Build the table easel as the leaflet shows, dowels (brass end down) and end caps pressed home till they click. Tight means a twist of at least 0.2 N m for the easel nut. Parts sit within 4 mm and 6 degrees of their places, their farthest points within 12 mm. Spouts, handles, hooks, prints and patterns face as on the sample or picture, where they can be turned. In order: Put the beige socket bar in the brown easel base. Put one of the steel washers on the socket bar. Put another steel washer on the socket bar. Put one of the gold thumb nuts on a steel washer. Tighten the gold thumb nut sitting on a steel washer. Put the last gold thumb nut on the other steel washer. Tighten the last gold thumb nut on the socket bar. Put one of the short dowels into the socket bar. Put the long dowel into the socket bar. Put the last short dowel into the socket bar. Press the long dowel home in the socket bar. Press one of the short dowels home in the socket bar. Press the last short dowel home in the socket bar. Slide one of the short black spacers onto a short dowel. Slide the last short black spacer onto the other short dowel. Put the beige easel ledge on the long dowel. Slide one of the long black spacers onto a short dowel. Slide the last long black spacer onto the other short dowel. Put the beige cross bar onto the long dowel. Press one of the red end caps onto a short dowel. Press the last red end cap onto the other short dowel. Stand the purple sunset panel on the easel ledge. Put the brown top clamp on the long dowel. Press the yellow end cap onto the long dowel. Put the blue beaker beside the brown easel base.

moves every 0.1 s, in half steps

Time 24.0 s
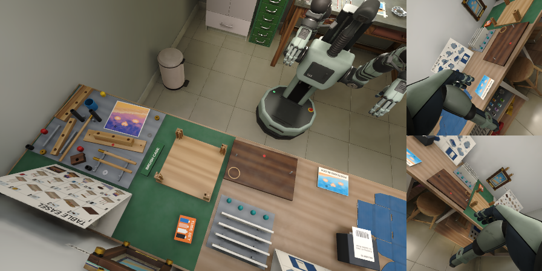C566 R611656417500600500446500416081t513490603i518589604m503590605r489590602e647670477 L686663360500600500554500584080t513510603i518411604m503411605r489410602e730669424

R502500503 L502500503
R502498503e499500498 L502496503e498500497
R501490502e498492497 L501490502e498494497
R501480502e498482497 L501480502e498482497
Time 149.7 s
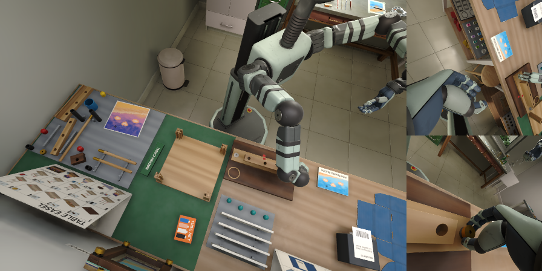C566 R621729306500600500579500561019t511522604i520554605m505553605r492534551e581641335 L691680366407529475465409524019t512477605i518445605m503445605r490444602e717640454

R497498501500592500500t501504499i500498499m500499499
R497498501500568500500t500499500i500500499m500500499r500500501
R497500501500522500500i500501500m500500499
R498498504500476500500t500499500m500501500
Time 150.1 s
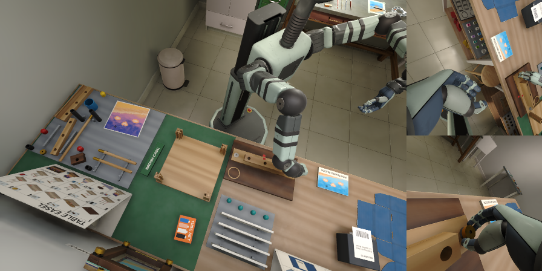C566 R620729306500600500598500519022t510521604i520555605m505555604r492534551e580632340 L691680366407529475465409524019t512477605i518445605m504445605r490444602e717640454

R499498502500436500500t500499500i500501500
R498500504500408500500t500497500i500502500m500502500
R498500504500396500500t501494500i500506500m500507500r500500501
R498500504500392500500t502501500i500499500m500501501r500499504
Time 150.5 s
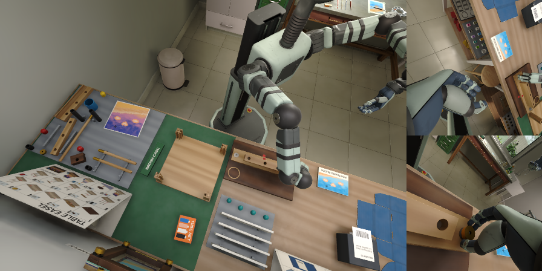C566 R621729306500600500563500577030t511516604i520559605m505559605r492534552e580644334 L691680366408529475465409524019t512477605i518445605m504445605r490444602e717640454

R496500505500392500500t502502500i500495500m500497501
R493500501498394499500t501502500i500495500m500496500r500500503
R494498499498412499500t501501500i500496500m500495500
R495496502499436502500t501505499i499499499m500499499
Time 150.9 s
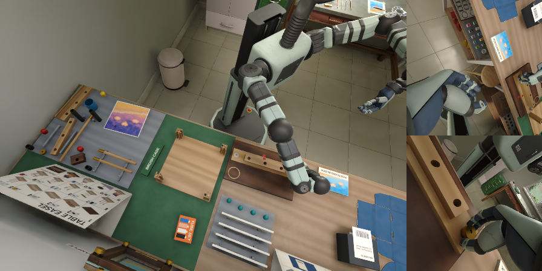C566 R620729306501600500499500600024t512519604i520555606m505555605r492534556e581662329 L691680366408529475465409524019t512477605i518445605m503445605r490444602e717640454

R498496504499480502500t501510499i499496499m500497499r500500498
R498498504499524502500t501512498i499496499m500496498
R498498504500564500500i499496499r500500497
R500498504500588500500t501509498i499495499e487440505
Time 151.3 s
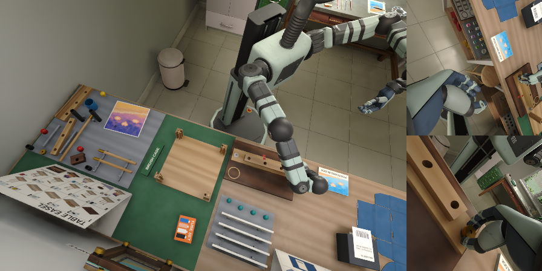C566 R620729306500600500522500597020t512521604i520554605m506554605r492534553e581661329 L691680366407529475465409524019t512477605i518445605m503445605r490444602e717640454

R500498504503600499500r500500498
R501498503500606500500r500500498e502402529
R502498501498608499500r500500498
R500498500498608499500i500497499r500500498
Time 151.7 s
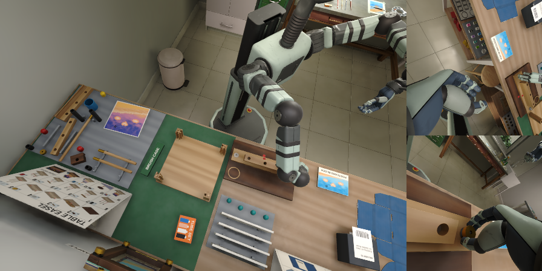C566 R620729306500600500584500555020t512521604i520553605m506554605r492534551e581641335 L691680366407529475465409524019t512477605i518445605m504445605r490444602e717640454

R498498499499592497500t500504499i500498499m500498499r500500499
R498498499501570498500t500499500i499500500m500501500r500500501
R498498499500542500500i499500500
Rt500499500i500501500
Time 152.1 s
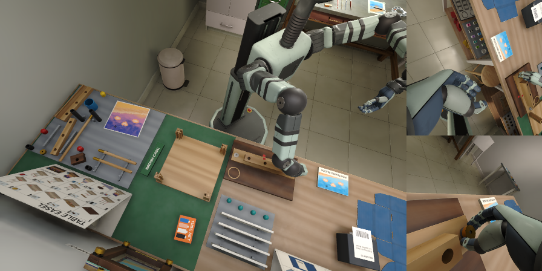C566 R620729306500600500599500513023t512520604i520555606m506556605r492534551e580631340 L691680366407529475465409524019t512477605i518445605m503445605r490444602e717640454

Rt500499500i500501500m500501500
R499500502500500500500t500497500i500502500m500502500
Rt500495500i500506500m500506500r500500501
Rt500496500i500508499r500500502
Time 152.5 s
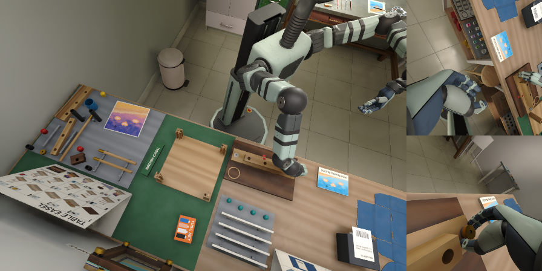C566 R620729306500600500599500513027t512518604i520557606m506558605r492534552e580631341 L691680366407529475465409524019t512477605i518445605m503445605r490444602e717640454

R499498502t501498500i500505500r500500503
Rr500500503
hold
hold
Rt500501500
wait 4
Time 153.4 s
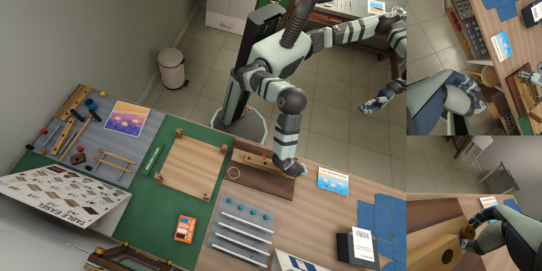C566 R620729306500600500599500513033t513517604i520562606m506562605r492534555e580631340 L691680366407529475465409524019t512477605i518445605m503445605r490444602e717640454

R499500502498490499500
R499500502498474499500
R499500502500446500500
R499498502500424500500
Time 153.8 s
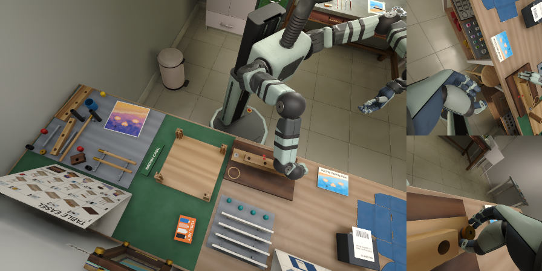C566 R621729306500600499592500540033t513517604i520562606m506562605r492534555e580634338 L691680366407529475465409524019t512477605i518445605m503445605r490444602e717640454

R497500501500414500500
R498500504500412500500
R498500505500412500500
R496498505500412500500t500502500i500498500m500498500
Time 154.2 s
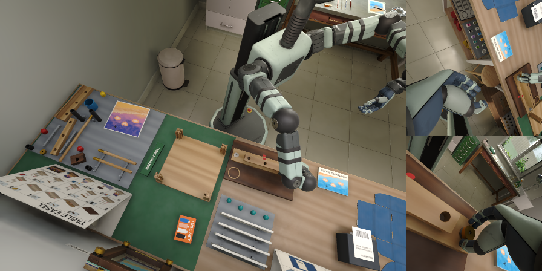C566 R621729306501600500549500587033t513517604i520562606m506562605r492534555e581649332 L691680366407529475465409524019t512477605i518445605m503445605r490444602e717640454

R495498502499412502500t500505500i500494500m500495500
R496498500499416502500m500494500
R495498502499430502500t500504500i500494500
R496498505500450500500t500504500i500494500m500495500
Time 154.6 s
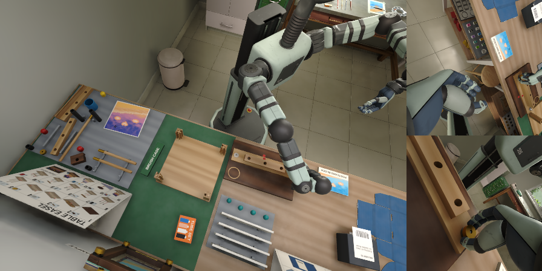C566 R620729306501600500496501600023t513521604i520556606m506557605r492534555e582663329 L691680366407529475465409524019t512477605i518445605m503445605r490444602e717640454

R498498505500492500500t500504500m499500500
R498498504500534500500t500503499i500498499m500499499
R499498502500570500500t500508498i499498499m500498499r500500499
R502500505500592500500t501509498i499497499m500496499r500500497e490436507
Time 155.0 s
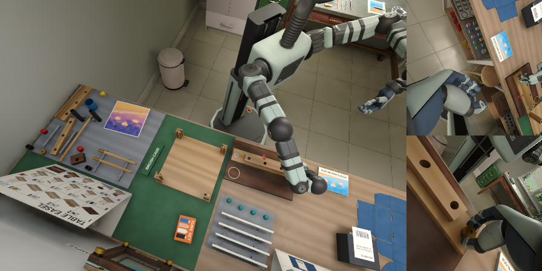C566 R620729306500600500526500597021t512522604i520555605m506556605r492534555e580661329 L691680366407529475465409524019t512477605i518445605m503445605r490444602e717640454

R502498505500602500500t501506498i499497499m500497499e503406521
R501496503500606500500t501508498
R500498500498608499500i499497499r500500498
R500498500498606499500t501507498
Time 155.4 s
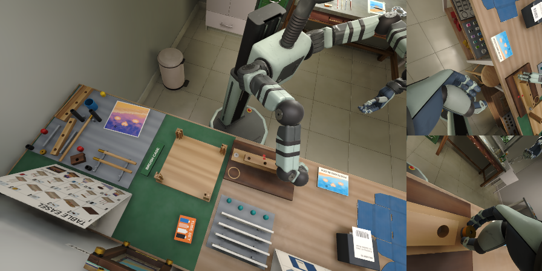C566 R620729306500600499586501551021t512522604i520555605m506556605r492534552e581641335 L691680366407529475465409524019t512477605i518445605m503445605r490444602e717640454

R498498499499588497500t501503500i500499500m500499500r500500499
R498498499499562497500t500499500i501500500m500499500r500500501
R500498500500516500500i500501500m500501500
R499498502500470500500t500498500
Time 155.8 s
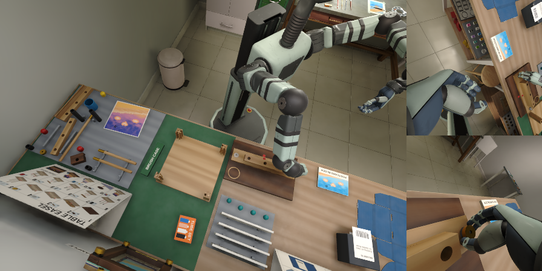C566 R620729306500600499597500523023t512520604i520556606m506557605r492534552e581632340 L691680366407529475465409524019t512477605i518445605m503445605r490444602e717640454

R499500502500432500500i499501500m500501500
R499500502500406500500t500497500i500503500m500503500
R500500504500394500500t500495500i500504500m500504500
R499500506500392500500t501500500i500498500m500499500r500500503
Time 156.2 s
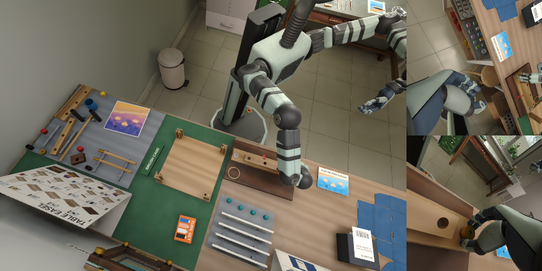C566 R621729306501600500561500579030t512517604i520559606m506560605r492534552e581645333 L691680366408529475465409524019t512477605i518445605m504445605r490444602e717640454

R496500505500392500500t500501500i500494500m500495500e490604469
R493498501497398501500t500501500i500494500m500495500r500500503
R493496501499414502500i500496500m500495500
R497496503499438502500t500504500i500498499m499500500
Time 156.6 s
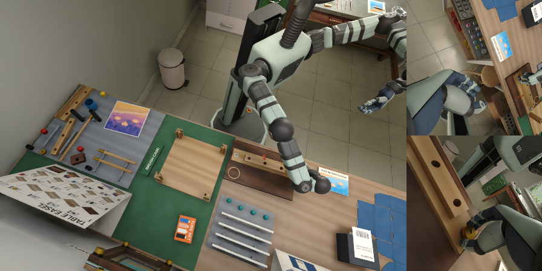C566 R620729306501600499497501600024t513518604i520555606m506554605r492534555e582662329 L691680366407529475465409524019t512477605i518445605m503445605r490444602e717640454

R497498503500484500500t501509499i499496498m500498499r500500498
R497500503500530500500t501513498i499493498m500497498
R496500500500568500500t501511497
R498498504502588501500t502511497i499492498m500495498r500500498e486446507
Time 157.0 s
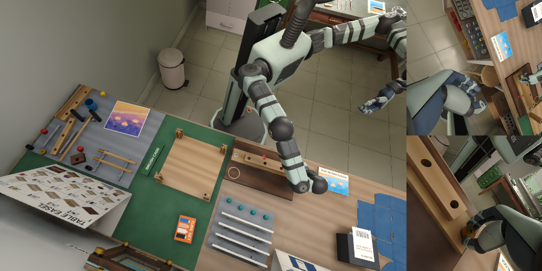C566 R620729306501600499524501597019t511522604i520554606m506554604r492534554e581660329 L691680366407529475465409524019t512477605i518445605m504445605r490444602e717640454

R500498504502602501500i499491498r500500498
R500498504500608500500t504511498r500500498e505404528
R497496501498610499500i499493498m499496499r500500498
R496498500498608499500t504509499i499495499m499498500r500500498
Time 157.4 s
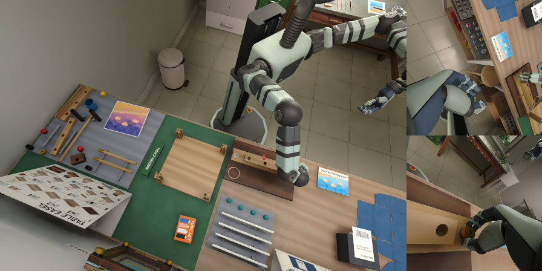C566 R621729306500600499585500553019t511521604i521553606m505553604r492534551e581641335 L691680366407529475465409524019t512477605i518445605m503445605r490444602e717640454

R496498500500590500500t502504499i499498499m500499499r500500499
R497498501500566500500t500499500i499500500m501500500r500500501
R497500501500522500500i500500499
R497498503500476500500t500499500m500501500
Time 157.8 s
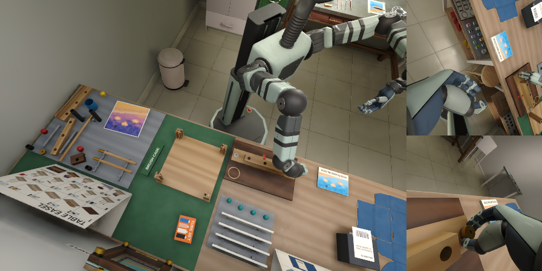C566 R620729306500600499598500522022t510520604i521554606m506554605r492534551e581632340 L691680366407529475465409524019t512477605i518445605m503445605r490444602e717640454

R498500504500436500500t500499500i500501500
R498500504500408500500t500497500i500502500m500502499
R498500504500394500500t501494500i500506500m500506500r500500501
R498498504500390500500t502501500i499500500m500501501r500500504
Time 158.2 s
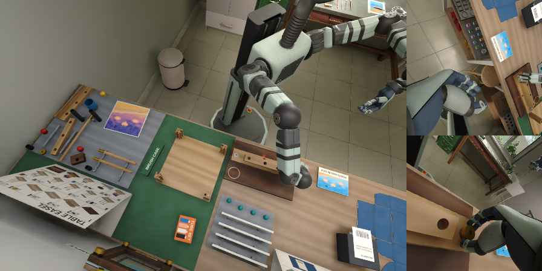C566 R621729306501600500563500578029t511516604i521558605m506558604r492534552e581644334 L691680366408529475465409524019t512477605i518445605m503445605r490444602e717640454

R498500505500392500500t502502500i499496500m500497501
R493500501497396501500t501502500m500496501e504592482
R492498498497412501500t501502500i500498500m500497500
R497496503499434502500t501506499i499497499m500499499
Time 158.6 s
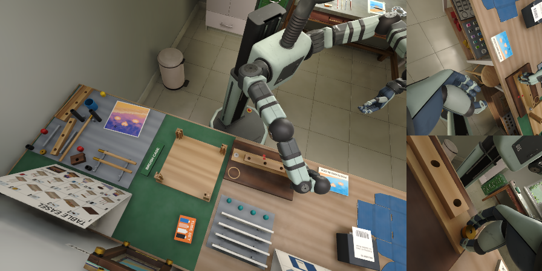C566 R620729306501600499498501600024t512519604i520555606m506555606r492534556e582662329 L691680366407529475465409524019t512477605i518445605m503445605r490444602e717640454

R498496504501478503500t501511498i499495498m500496498r500500497
R498498504500524500500t501511498i499494498
R497498503500566500500
R499498506500590500500t501510498m499496499r500500498
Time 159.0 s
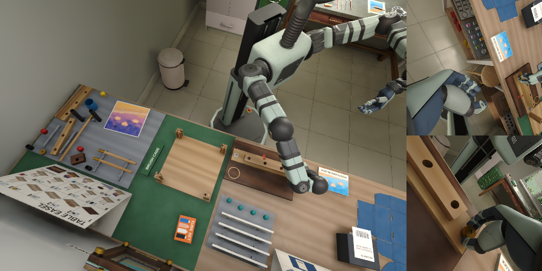C566 R620729306500600499523501597020t512521604i520554605m506555605r492534553e581660329 L691680366407529475465409524019t512477605i518445605m503445605r490444602e717640454

R500498504500600500500t501508499i499496499r500500498e499418517
R501498503501606498500r500500498
R500498500499608497500m500497499r500500498
R500498500498608499500t502508498i500497499r500500498
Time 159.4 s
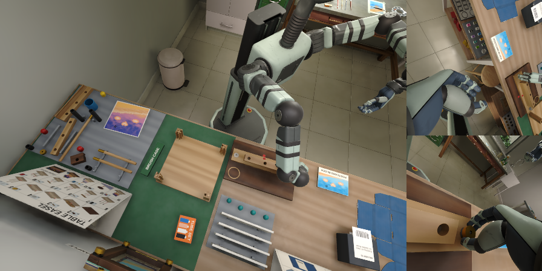C566 R620729306500600500584500555020t512521605i520554605m505554605r492534550e581641335 L691680366407529475465409524019t512477605i518445605m503445605r490444602e717640454

R498498499500592500500t501503499i500499499m500499499r500500499
R498498499500570500500t500499500i500499500m500499500r500500501
R498498499498542499500i499500500m499500500
Rt500498500i499500500
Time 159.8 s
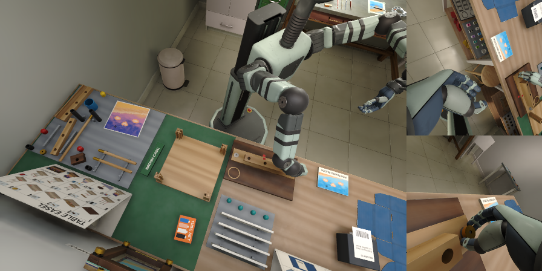C566 R620729306500600499599500513023t512520605i520555605m505556606r492534551e582631341 L691680366407529475465409524019t512477605i518445605m503445605r490444602e717640454

Ri500501500m500501500
Rt500497500i500502500m500502500
Rt500495500i500506500m501507499r500500501
Rt501497500i500507499m500506499r500500503
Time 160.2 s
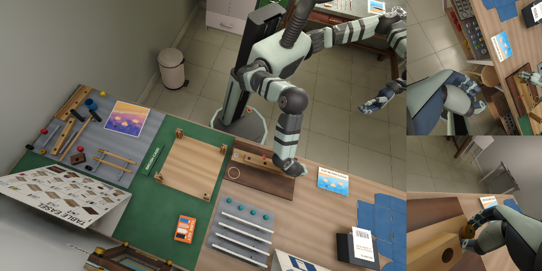C566 R620729305500600499599500513030t512517604i520559605m505560605r492534551e582631341 L691680366407529475465409524019t512477605i518445605m503445605r490444602e717640454

Rr500500503
Ri500502500m500501500r500500503
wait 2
Rr500500501
hold
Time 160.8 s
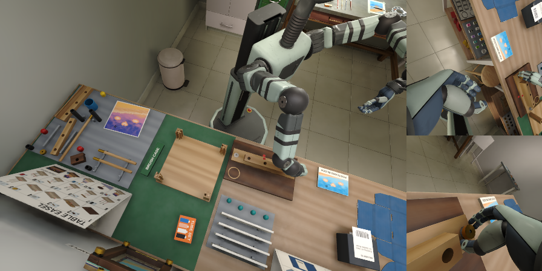C566 R620729306500600499599500514034t512516604i520562605m505562605r492534555e582631341 L691680366407529475465409524019t512477605i518445605m504445605r490444602e717640454

R501500503503490499500
R501500503503474499500
R501500503500448500500
R498500504500424500500
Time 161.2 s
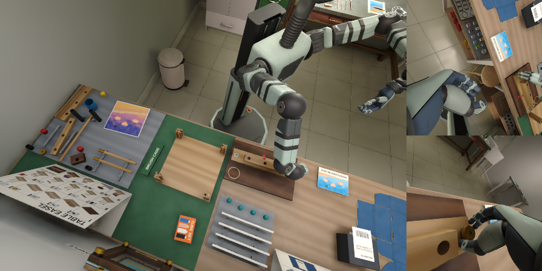C566 R621729306500600500592500540034t512516604i520562605m505562605r492534555e581635338 L691680366407529475465409524019t512477605i518445605m503445605r490444602e717640454

R498500504500414500500t500501500
R498500504501412498500
R498500504500412500500
R497500503500412500500t500502500i500498500m500499500
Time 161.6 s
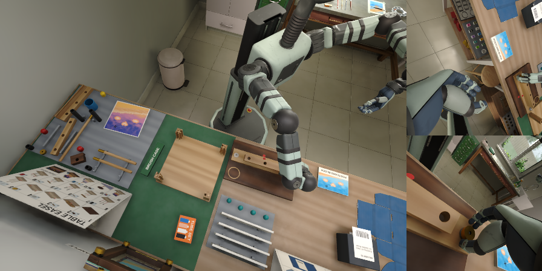C566 R621729306500600500549499587033t513517604i520562605m505562605r492534555e581650331 L691680366408529475465409524019t512477605i518445605m503445605r490444602e717640454

R495498502500412500500t500505500i500495500m500496500e492586479
R494498499498416499500t500501500i500492500m500492500
R497496503500430500500t500499500i500495500m500496500
R498498505499450502500i500495500m500496500
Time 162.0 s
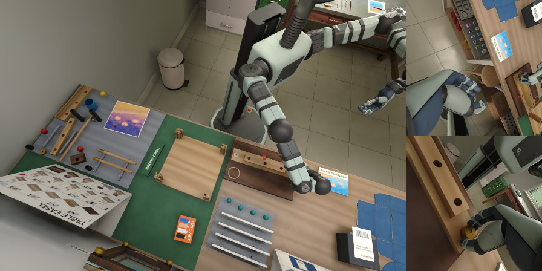C566 R620729306501600501496499600026t513518604i520556605m505556605r492534555e582663329 L691680366407529475465409524019t512477605i518445605m504445605r490444602e717640454

R498498505499492502500t500501500i500499500m500501500
R498498504500534500500t500506499i500498499m500499499r500500499
R497498501500568500500t501510498i499496499m500497499r500500497
R498500504500588500500t501512497i499495498m500495498e487444505
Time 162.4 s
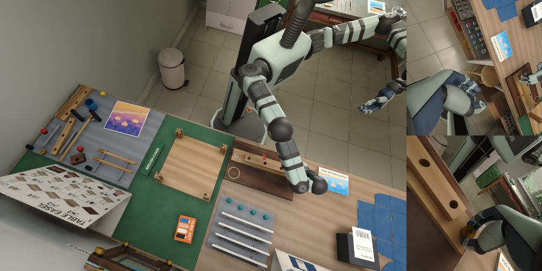C566 R621729306500600500517500599022t512521604i520555605m505555604r492534554e580661329 L691680366407529475465409524019t512477605i518445605m503445605r490444602e717640454

R500498504502600501500i499495499m500496499
R500496504500606500500t503510498i499494499m500497500r500500498e505402528
R498496504500608500500m500497500r500500498
R498498504497608501500t503509499i500496499m500498500
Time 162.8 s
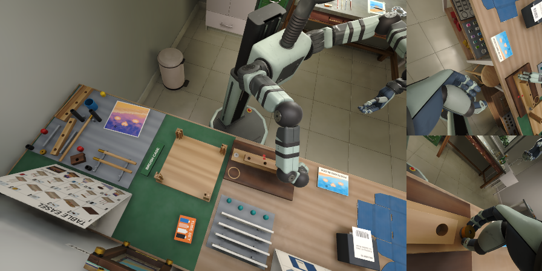C566 R621729306501600501585499553019t511521604i520553605m505553604r492534551e580641335 L691680366407529475465409524019t512477605i518445605m504445605r490444602e717640454

R497498503499590502500t501504499i500498499m500499499r500500501
R497498503500566500500t500500499i500501500m500501500
R498500504500522500500t500499500
R500498504500476500500t501499500i500501500m500501500
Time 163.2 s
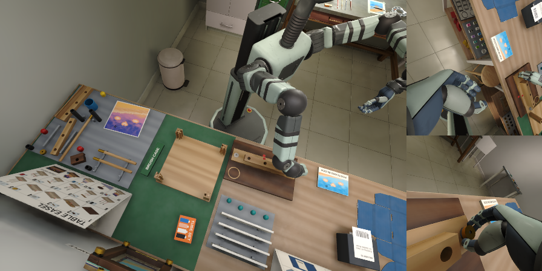C566 R621729306500600500598500521022t510520604i520555605m505554605r492534552e581632340 L691680366407529475465409524019t512477605i518445605m503445605r490444602e717640454

R500500504500434500500t501499500m500501499
R498500504500406500500t501498500i500503500m500503499
R498500504500394500500t501497500i500504500m500503500
R500500504501392498500t502499500i500499500m500502501r500500503
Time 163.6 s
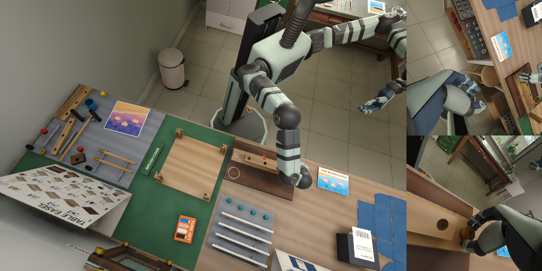C566 R621729306500600501563499578028t511517604i520558605m505557604r492534552e581644333 L691680366408529475465409524019t512477605i518445605m503445605r490444602e717640454

R498500504500392500500i500495500m500498501
R493498501498396499500i500495500m500497501e500594480
R492496498498412499500t500501501m500496501
R495496502500434500500t500502500m500501500
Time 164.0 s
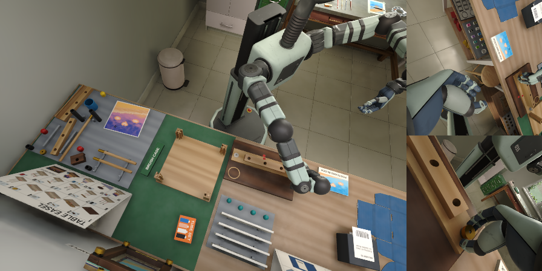C566 R621729306501600500499500600025t512517604i520555606m505554606r492534555e581663329 L691680366407529475465409524019t512477605i518445605m503445605r490444602e717640454

R497498503499478502500t501507500i499496499m500499499r500500499
R498498504499526502500t501511498i499494498m500497498r500500497
R498500504499564502500
R500498504500584500500i499494498m500497499
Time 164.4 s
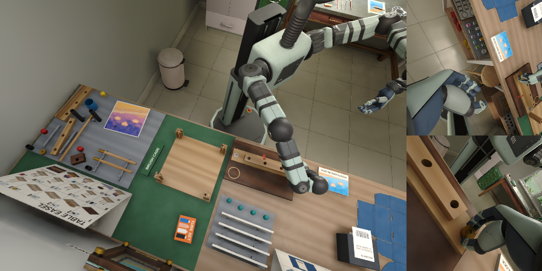C566 R620729306500600500522500598021t512521604i520553605m505554604r492534553e581661329 L691680366407529475465409524019t512477605i518445605m503445605r490444602e717640454

R500498504502596501500i499494499r500500498e496420518
R501498503502604501500r500500498
R500498500498610499500t502510498m500497499r500500498
R500498500498610499500r500500498
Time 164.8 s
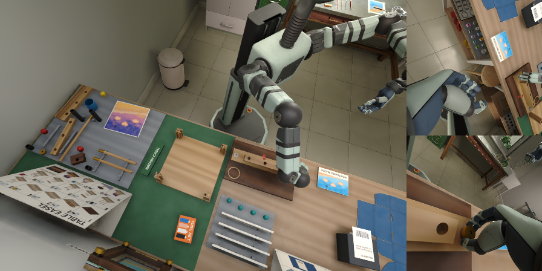C566 R621729306500600500583500555020t512520604i520553606m505553604r492534551e581642334 L691680366407529475465409524019t512477605i518445605m503445605r490444602e717640454

R498498499498594499500t501505499i500498499m500498499r500500499
R497498501498570499500t500499500i500500499m499500500r500500501
R497498501500530500500i500501500m500501500
R499498502500484500500t500498500
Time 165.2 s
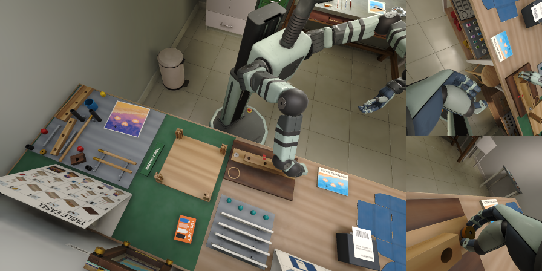C566 R621729306500600500598500518022t511519604i520554605m505555605r492534551e581632340 L691680366407529475465409524019t512477605i518445605m503445605r490444602e717640454

R499500502500442500500i500501500m500501500
R499500502501412498500t500498500i500501500
R501500503501396498500t500495500i500504500m500504500
R500500504501390498500t500498500i500502500m500502500r500500502
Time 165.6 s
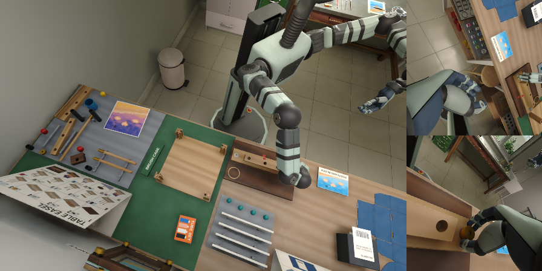C566 R621729306501600501566499575028t512516604i520556606m505557605r492534551e581644334 L691680366408529475465409524019t512477605i518445605m503445605r490444602e717640454

R496500505498392499500t501505501i500497500m501497501r500500504e491602467
R493500501497394501500m501496501e499586478
R493496501498408499500t501506500m500496500
R494496504500430500500t501507500i500499500m500497500
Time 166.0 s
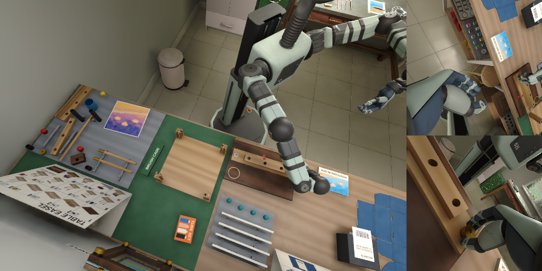C566 R620729306501600500501500600021t512521605i521555606m505554606r492534555e581661329 L691680366408529475465409524019t512477605i518445605m503445605r490444602e717640454

R496498505499470502500t500505499i499495499m500498499
R498498504501516503500t501510498i499493498m500496498r500500498
R498498504500558500500t501514496i498491497m500495497
R498500504500588500500r500500498
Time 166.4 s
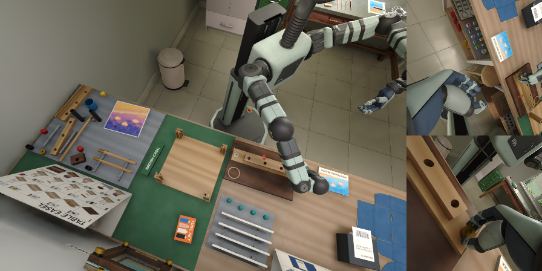C566 R621729306500600500511500599019t511522605i520553606m505553605r492534554e581660329 L691680366407529475465409524019t512477605i518445605m503445605r490444602e717640454

R500498504500602500500t502514496i498491497m500494498r500500498
R500496504502608501500i499492498r500500498
R499496502500610500500t504515496r500500498
R499496502500608500500t504514497m499496499r500500498
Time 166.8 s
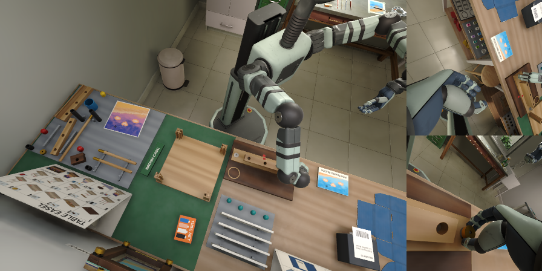C566 R621729306500600501583500556018t510521605i520553606m506552605r492534551e582643334 L691680366407529475465409524019t512477605i518445605m503445605r490444602e717640454

R497498501498594499500t502507499i499497499m500498499r500500499
R497498501500572500500t500499500i499500500m500500499r500500501
R499498502500544500500i499500500
R499498502500518500500t500499500i500500499m500500499
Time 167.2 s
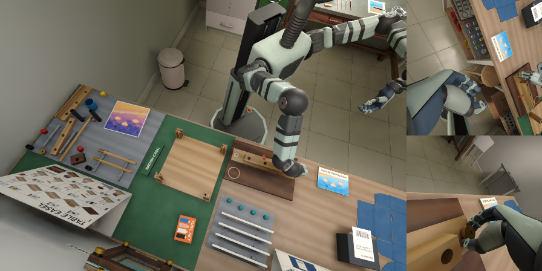C566 R621729306501600500599499514021t509520605i520554606m506554605r492534552e582632340 L691680366407529475465409524019t512477605i518445605m503445605r490444602e717640454

Rt501499500i500501499
Rt501498500i500502500m500501500
Rt501494500i500506500m500506500
Rt502495500i500508500m500509501r500500502
Rt502498500i500506500r500500503
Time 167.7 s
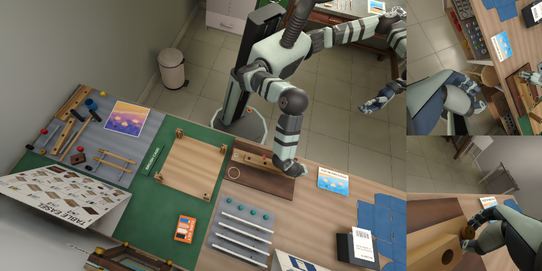C566 R621729306501600500599499513031t510516605i520559605m506559605r492534552e582632340 L691680366407529475465409524019t512477605i518445605m503445605r490444602e717640454

Rm500504501
hold
Rt501501500r500500501
Rm500499500
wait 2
R499498502500502500500
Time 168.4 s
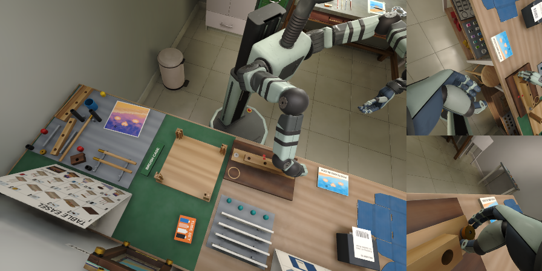C566 R621729306501600500599499513033t513516605i520562605m506562606r492534555e582632340 L691680366407529475465409524019t512477605i518445605m503445605r490444602e717640454

R499498502500500500500
R497500503499488502500
R497500503499474502500
R499500502498448499500
